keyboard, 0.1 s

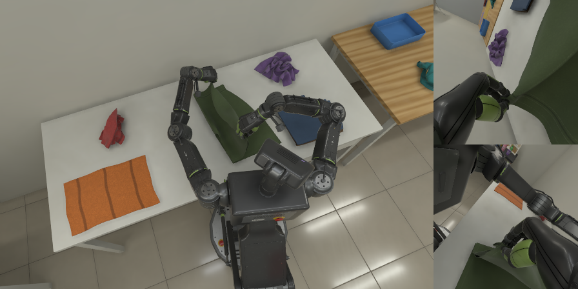R 111 1059 545, -4 100 -3, -96 -5 -29, 0, tips 15 47 121, 18 61 125, 3 59 125, -13 54 122, -27 55 109. L -63 1157 937, -7 90 43, -97 5 -25, 0, tips 15 -53 118, 24 -60 127, 4 -50 123, -12 -51 122, -27 -52 109. Base. Camera 2066, -2 90 43, 100 2 0

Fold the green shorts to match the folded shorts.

R> d11 f3 w4 j1 L> d3 f2 w1
